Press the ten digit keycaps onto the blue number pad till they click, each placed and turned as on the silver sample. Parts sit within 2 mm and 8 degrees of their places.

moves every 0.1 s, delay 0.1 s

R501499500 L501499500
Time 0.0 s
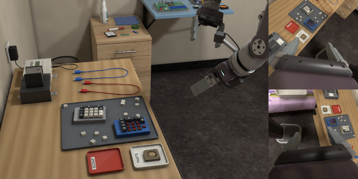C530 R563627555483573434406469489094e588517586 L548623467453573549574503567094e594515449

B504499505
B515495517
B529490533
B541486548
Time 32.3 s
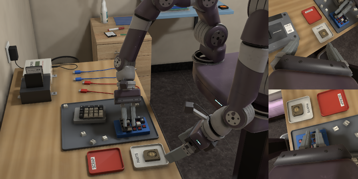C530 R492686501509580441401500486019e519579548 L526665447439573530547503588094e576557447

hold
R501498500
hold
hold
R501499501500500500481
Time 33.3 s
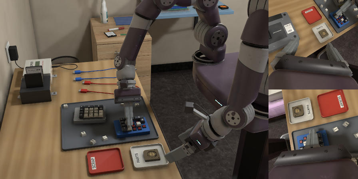C530 R492685501509580441401500486000e520579548 L526665447439573530547503588094e576557447

R501504500
R501505500
R501505500
R501506501
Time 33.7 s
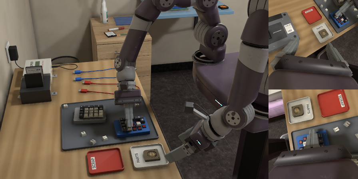C530 R492686501509580441401500485000e519580548 L526665447439573530547503588094e576557447

R501507501500500500500
hold
hold
hold
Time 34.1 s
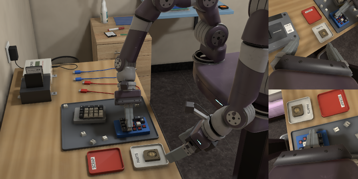C530 R492687501509580440401500485000e519580548 L527665447439573530547503588094e576557447

R498499499501502500500
R492492497501506501500
R479487492502514502500
R470488489502522502531
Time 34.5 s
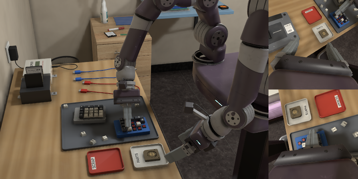C530 R486684498499581441400498500000e520578547 L526665447439573530547503588094e576557447

R463494486501527501500
R459499486500530501500
R458504486499530501500
R461507487498528500500
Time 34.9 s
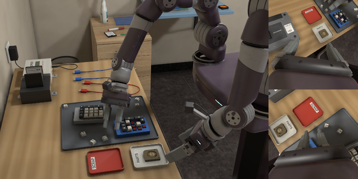C530 R471684493478581446407498536031e520580542 L526665447439573530547503588094e576557447

R466509489497523500500
R473508492497518500500
R482507495498511501500
R490504497499505501500
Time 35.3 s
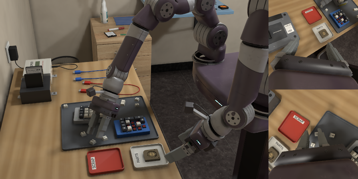C530 R459688489465580451419500559031e517587538 L526665447439573530547503588094e576557447

R496502499
R498499500500501501500
hold
hold
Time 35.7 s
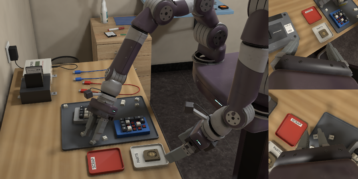C530 R458689488463580452420500560031e517588538 L526665447439573530547503588094e576557447

hold
R500503503500501500491
R499506505500502499500
R498508504500502499500
R499507503
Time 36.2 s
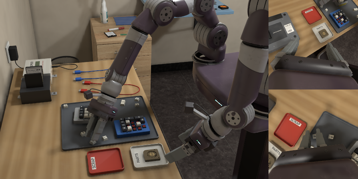C530 R457691489463580453421500562022e516590538 L526665447439573530547503588094e576557447

R500506502
R501503501
hold
hold
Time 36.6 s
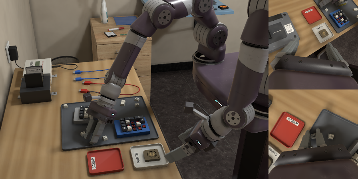C530 R457693489463580453422500562022e516592538 L526665447439573530547503588094e576557447

hold
R500499501500501500489
hold
hold
hold
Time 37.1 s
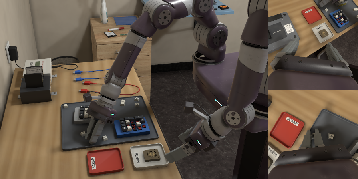C530 R457693489463580453422500563014e516592538 L526665447439573530547503588094e576557447

R501499500500500501496
hold
hold
hold
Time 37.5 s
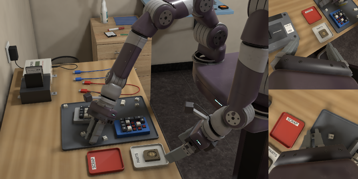C530 R457693489462580453422500563014e517592538 L526665447439573530547503588094e576557447

R505491503501497500500
R512482507502492500500
R525478514503484500500
R538479520505475500500
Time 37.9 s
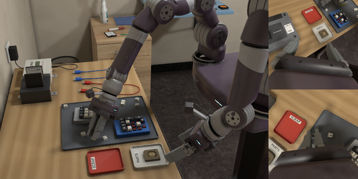C530 R462688492467581451415498553014e518585540 L526665447439573530547502588094e576557447

R548482526505469500500
R553488529503467498500
R554493529500466497500
R552497529498468496500
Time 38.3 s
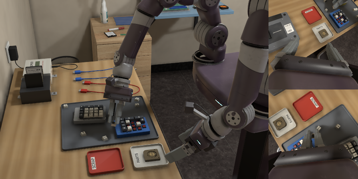C530 R483681503491583444401496510014e522575549 L526665447439573530547502588094e576557447

R545502526497474496500
R537504521497480497500
R526506514498488498500
R515505508499494498500
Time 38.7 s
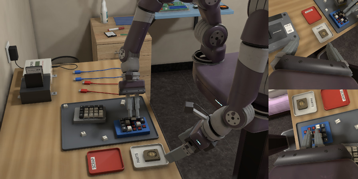C530 R498683512511580441402500481014e522575555 L526665447439573530547503588094e576557447

R507503504
hold
hold
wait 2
R501501500
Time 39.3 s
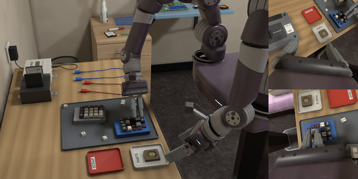C530 R499684513513580442402501479014e522575555 L526665447439573530547503588094e576557447

R501503500499499500500
R501504500
R501504500
R501504500
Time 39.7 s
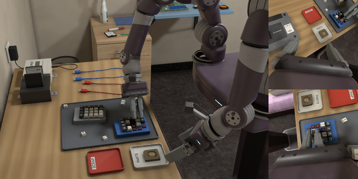C530 R499686513514580441402501478014e520577555 L526665447439573530547503588094e576557447

hold
hold
R501499501500500501510
R501500501500500500505
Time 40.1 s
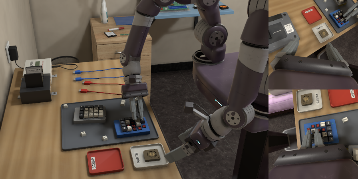C530 R500686513514580441403500478025e520577555 L526665447439573530547503588094e576557447

R501499500
R500497499
R500496498
R501496499
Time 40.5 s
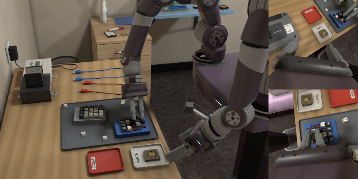C530 R499686512514580441402501478019e520577554 L526665447439573530547503588094e576557447

hold
R501499501
hold
hold
hold
